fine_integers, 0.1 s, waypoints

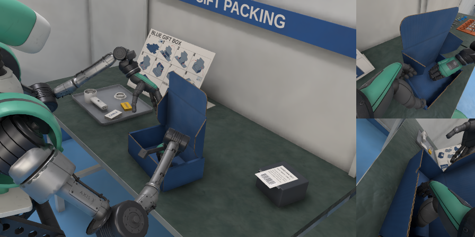R 522 -37 17, 18 -2 -98, 16 99 1, 71, tips 14 2 124, 20 88 125, 4 89 125, -12 91 122, -28 92 108. L 529 132 163, -32 -49 -81, -93 31 18, 74, tips 15 -2 124, 20 -89 126, 4 -92 125, -12 -92 121, -28 -93 108. Base. Camera -33 -927 817, 48 73 -49, 85 -52 6
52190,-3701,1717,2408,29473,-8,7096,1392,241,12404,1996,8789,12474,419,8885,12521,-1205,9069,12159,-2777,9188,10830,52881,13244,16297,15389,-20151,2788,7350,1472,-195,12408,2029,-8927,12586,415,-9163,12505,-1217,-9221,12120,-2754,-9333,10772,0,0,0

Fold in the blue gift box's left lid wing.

52164,-3925,239,2387,29585,-225,6788,1489,542,12412,2093,8884,12577,421,8907,12523,-1208,9052,12159,-2774,9191,10847,53252,12980,16302,15350,-20183,2767,7491,1476,-187,12407,2157,-9078,12580,418,-9181,12507,-1214,-9239,12120,-2744,-9346,10777,-2,-45,-3
